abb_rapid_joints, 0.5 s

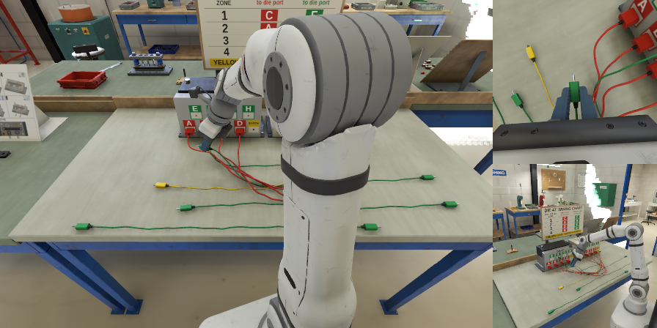R joints -1 10 109 27 47 -66, 567 78 121, 27 33 -90, 77 -64 -1, 15. Torso joints 353. Base. Camera 3 125 550, 70 -22 -68, -30 -95 0
MoveAbsJ [-0.5,9.8,109.4,26.6,47.4,-65.7], vmax, fine, tool0;
g_MoveTo 14.8;
Set_torso [352.6];
Set_base [0.0,0.0,0.0];

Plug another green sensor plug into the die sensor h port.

MoveAbsJ [2.8,9.6,106.7,19.2,43.5,-42.3], vmax, fine, tool0;
g_MoveTo 0.0;
Set_base [0.1,0.0,0.0];
